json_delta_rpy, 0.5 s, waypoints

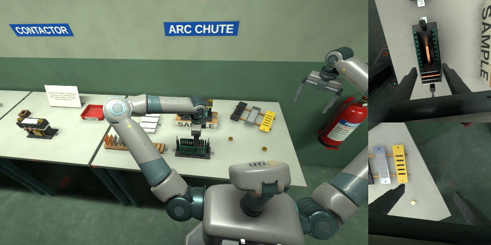R 602 -361 277, 0 0 -100, -58 -81 0, 128. L 440 208 120, 0 0 -100, 100 0 0, 66. Base. Camera -168 156 923, 67 13 -73, 13 -99 -6

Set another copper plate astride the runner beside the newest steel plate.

{"right": {"position": {"x": -0.3, "y": 0.9, "z": 0.4}, "rotation": {"roll": -0.1, "pitch": 0.0, "yaw": 0.0}}, "left": {"position": {"x": 1.6, "y": 202.2, "z": 16.8}}, "base": {"forward": 0.0, "left": 0.2, "turn_left": 0.0}}
